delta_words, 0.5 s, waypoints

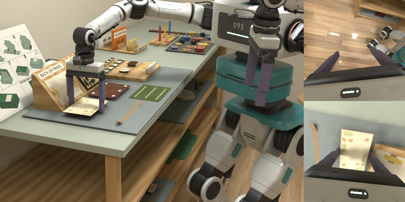R -229 597 1494, 0 100 -1, -95 0 31, 110. L 285 393 1114, -4 100 6, 0 -6 100, 128. Base. Camera 626, 1 36 93, 100 -2 0

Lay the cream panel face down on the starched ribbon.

R right 84 up 71 near 40 tipnear 23 ccw 16 tipright 13 close 4 L left 58 up 17 away 54 tipaway 22 cw 19 tipleft 26 B500500500
